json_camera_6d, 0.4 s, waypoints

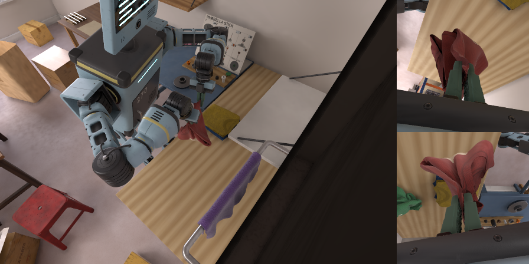R -37 -50 991, 16 27 95, -93 -27 23, 6. L 9 -140 1074, -10 83 55, 94 26 -23, 5. Base. Camera 1854, -4 -58 -81
{"right": {"position": [-0.037, -0.050, 0.991], "rotation": [-0.322, 0.925, -0.203, -0.933, -0.274, 0.235], "gripper": 0.006}, "left": {"position": [0.009, -0.140, 1.074], "rotation": [0.330, -0.494, 0.804, 0.939, 0.260, -0.226], "gripper": 0.005}, "base": [0.000, 0.000, 0.000]}

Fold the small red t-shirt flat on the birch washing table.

{"right": {"position": [-0.039, -0.047, 0.990], "rotation": [-0.320, 0.927, -0.194, -0.933, -0.272, 0.238], "gripper": 0.007}, "left": {"position": [0.007, -0.138, 1.073], "rotation": [0.333, -0.500, 0.799, 0.939, 0.258, -0.229], "gripper": 0.000}, "base": [-0.006, -0.040, -0.184]}
